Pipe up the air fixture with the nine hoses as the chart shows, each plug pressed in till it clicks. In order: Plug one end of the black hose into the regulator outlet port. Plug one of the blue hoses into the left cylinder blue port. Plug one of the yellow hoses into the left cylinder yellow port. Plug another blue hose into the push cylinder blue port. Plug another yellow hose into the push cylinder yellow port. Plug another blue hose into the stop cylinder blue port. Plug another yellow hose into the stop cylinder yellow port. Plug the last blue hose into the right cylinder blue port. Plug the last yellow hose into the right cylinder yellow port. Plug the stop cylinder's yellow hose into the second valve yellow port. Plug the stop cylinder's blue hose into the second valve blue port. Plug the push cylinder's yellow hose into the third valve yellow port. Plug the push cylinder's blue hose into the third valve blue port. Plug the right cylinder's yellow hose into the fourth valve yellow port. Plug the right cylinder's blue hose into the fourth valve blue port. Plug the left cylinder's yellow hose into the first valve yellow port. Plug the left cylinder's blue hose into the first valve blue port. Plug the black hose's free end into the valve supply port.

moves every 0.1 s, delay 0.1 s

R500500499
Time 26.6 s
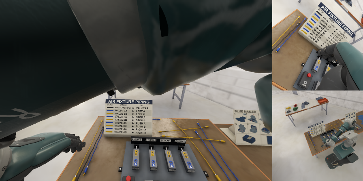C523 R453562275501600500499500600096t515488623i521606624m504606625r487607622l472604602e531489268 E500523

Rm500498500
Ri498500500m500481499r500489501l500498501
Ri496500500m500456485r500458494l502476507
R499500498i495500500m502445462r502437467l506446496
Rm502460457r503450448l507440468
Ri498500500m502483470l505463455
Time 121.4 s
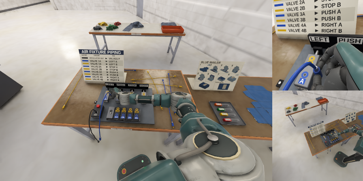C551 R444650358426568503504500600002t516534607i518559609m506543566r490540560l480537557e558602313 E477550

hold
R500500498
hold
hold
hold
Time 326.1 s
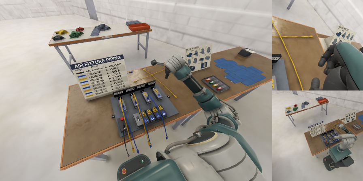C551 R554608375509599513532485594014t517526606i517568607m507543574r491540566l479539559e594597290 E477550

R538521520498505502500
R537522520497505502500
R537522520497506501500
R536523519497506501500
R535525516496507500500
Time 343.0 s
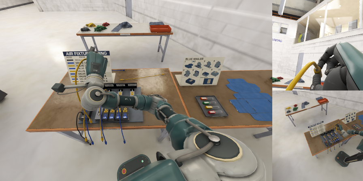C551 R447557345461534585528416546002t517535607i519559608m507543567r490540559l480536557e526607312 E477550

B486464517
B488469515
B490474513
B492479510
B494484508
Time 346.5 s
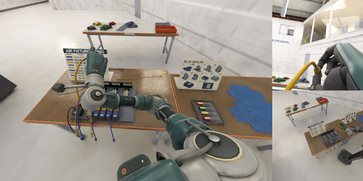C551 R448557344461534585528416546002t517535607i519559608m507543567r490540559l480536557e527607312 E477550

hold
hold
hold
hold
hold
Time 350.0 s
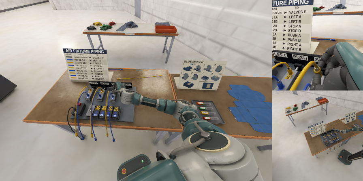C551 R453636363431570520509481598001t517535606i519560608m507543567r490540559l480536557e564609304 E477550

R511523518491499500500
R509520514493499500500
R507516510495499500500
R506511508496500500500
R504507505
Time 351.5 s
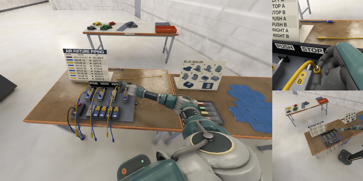C551 R457651375430571504506500600001t517535606i519559608m507543567r490540559l480536557e562606309 E477550

R473510506499500502500
R485504503
R496501499
hold
hold
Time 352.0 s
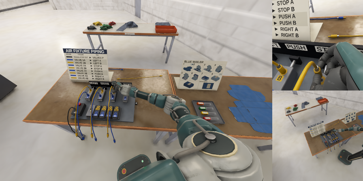C551 R445655377427569503506502600001t517535606i519560608m507543567r490540559l480536557e551608310 E477550

hold
R499500499
hold
R500500499
R500503498
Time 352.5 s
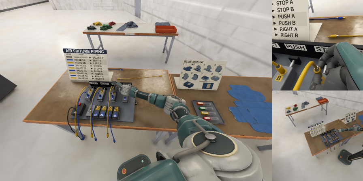C551 R445655377428569503506502600001t517535606i519560608m507543567r490540559l480536557e551608310 E477550

R500505497500500499500
R500506497
R499506498
R499506498
R500507498
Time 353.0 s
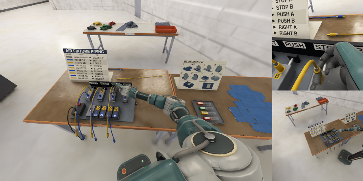C551 R445657377428569503506502600001t517535606i519560608m507543567r490540559l480536557e550609310 E477550

hold
R501506498
R500504498
R500505498
R500505498
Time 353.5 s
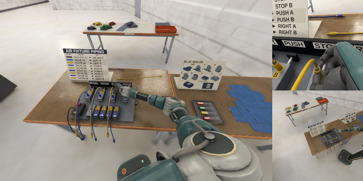C551 R446658377428569503506502600001t518535606i519560608m507543567r490540559l480536557e550609310 E477550

R500505498
R500506498
hold
hold
hold
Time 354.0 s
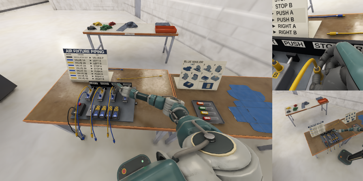C551 R446659378428569503506502600002t518535606i519560608m507543567r490540559l480536557e549609310 E477550

R500506498500500499500
R500508497501500498500
R499511497502500497500
R500514496501500497500
R500516497
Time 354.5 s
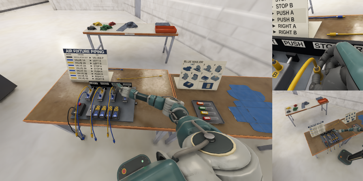C551 R445659378429570505505499600002t520535606i519559608m507543567r490540559l480536557e548610310 E477550

R501516497
R501517497
R501514496
R501516496
R502518496
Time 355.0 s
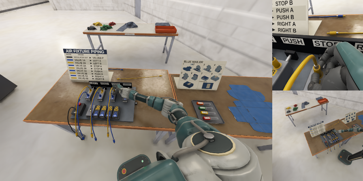C551 R445662378429570505505498600001t522535605i519559607m507543567r490540559l480536557e547611309 E477550

R502519496
R502519496
hold
hold
R501513497t498512494i502488494l500500501
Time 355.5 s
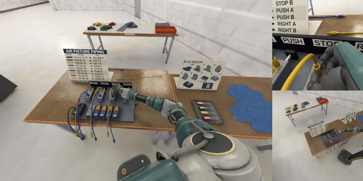C551 R445662379429570505505497600001t523535605i519559607m507543567r490540559l480536557e547612309 E477550

R501508497t499500500i500499500l500500501
R500506497t500499500i500501500l501500500
Rt499498500i499501500l501500500
R501504498t500498500i499502500
R503503498t500497500i499503501
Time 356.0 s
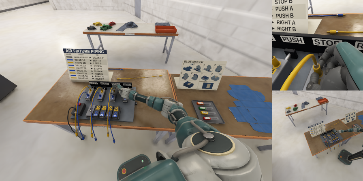C551 R445662378430571505505499600003t523533605i519560606m507543567r490540559l480536557e547611308 E477550

R509501497t497492502i498509501m500500503r500500502l500501501
R516497497t496492502i498510502m500500505l499502502
R525484497t495496501i497509502m500500505
R529468498i498506501m499500504r500500502l500502502
R529459498499501500500i500499500r500500502e536475508
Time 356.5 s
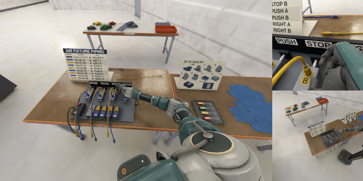C551 R454658377430571505506499600017t519525606i517571608m507543572r490540561l479538559e555610307 E477550

R527457497499501498500r500500502
R526457495499501496500i500496500r500500502
R527458493500501493500i500498500r500500502
R531461490501502489500r500500502
R533465488501503487500t499500500r500500502
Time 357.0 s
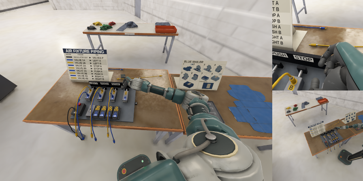C551 R470636375436577506509499600015t518526606i517568608m506543574r490540565l479539560e572597310 E477550

R534467486502503485500m500501501e523471502
R535467486502503484500
R535468486502503484500
R535468486502503484500
R535468486502504484500
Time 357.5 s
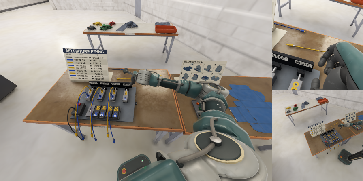C551 R490620369460591513514492599015t517526606i517568608m506544574r490540566l479539560e584583311 E477550

R535468486502504484500
R535468486502503484500
R535468486502503484500
R535468486502504484500
R534469486502504484500
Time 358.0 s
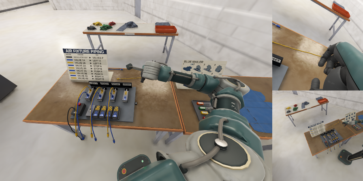C551 R510603363488597519517483597015t517526606i517568608m506544574r490540566l479539560e592572308 E477550

R534469486502503484500
R532470486502503485500
R520481491502502490500
R506493496
hold
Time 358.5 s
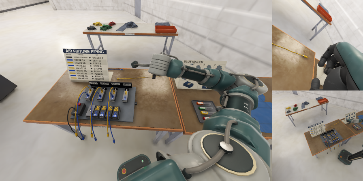C551 R526591358511597524516475595015t517526606i517568608m506544574r490540566l479539560e597565305 E477550

hold
hold
hold
B502499506
B505498517
B509497529
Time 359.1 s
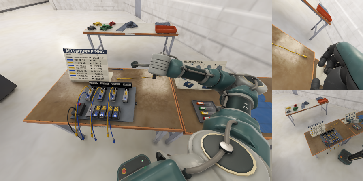C551 R526590358512597523516475595015t517526606i517568608m506544574r490540566l479539560e597565306 E477550

B513496541
B517495551
B520494560
B522493566
B523493572
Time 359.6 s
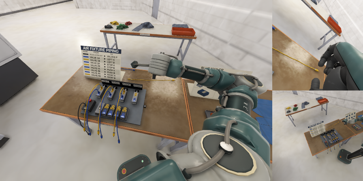C551 R526591358512597523516475595015t517526606i517568608m506544574r490540566l479539560e596565306 E477550

B524493576
B525493578
B525492578
B525493576
R500499498 B523493572
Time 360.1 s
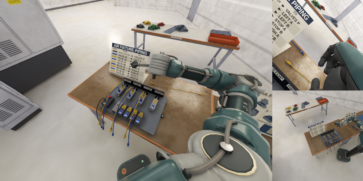C551 R526591358512597523516475595015t517526606i517568608m506544574r490540566l479539560e596565306 E477550

B521494566
B519494559
B516495550
B513496540
B509497529
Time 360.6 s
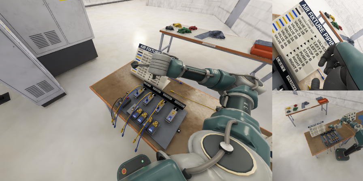C551 R526590357512597523516475595015t517526606i517568608m506544574r490540566l479539560e597564305 E477550

B505498517
hold
hold
hold
hold
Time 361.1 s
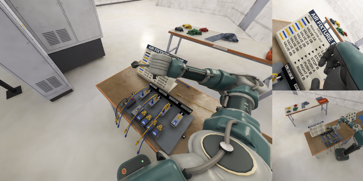C551 R526590357512597523516475595015t517526606i517568608m506544574r490540566l479539560e597564305 E477550

hold
hold
R500499499
R500498500
R499497503500499501500e501503498
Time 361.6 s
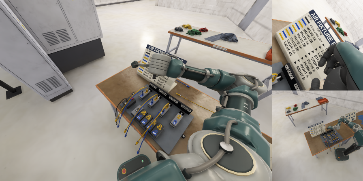C551 R526591358512597523516475595015t517526606i517568608m506544574r490540566l479539560e597564305 E477550

R499496506e501506498
R500496509500499501500e500507498
R501496511500499501500e500509498
R502495513500499502500e501510497
R504495514500498502500e501511496
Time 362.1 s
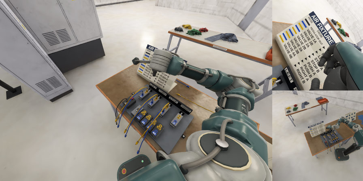C551 R527589362510597523515476596015t517526606i517568608m506544574r490540566l479539560e596568305 E477550

R508495516500499502500e502512495
R511495518500499503500e501514494
R515496519501500503500e502515492
R520498519501501502500e502517491
R526499519500501502500e502518490
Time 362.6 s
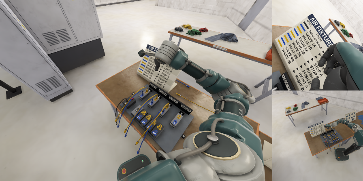C551 R531587372504597522515477596015t517526606i517568608m506544574r490540566l479539560e596575303 E477550

R531500519500502503500e503518488
R537503517500503503500e504519485
R543505515500503502500e504518484
R549508512500504501500e504518483
R555510509500505500500e504517482
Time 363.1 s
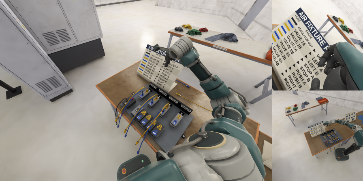C551 R550588383500598521519479596015t517526606i517568608m506544574r490540566l479539560e597585297 E477550

R558512505499506500500e505516480
R561513501499507500500e505514480
R562514496499507499500e505513479
R563514491499507498500
R562513488499507498500
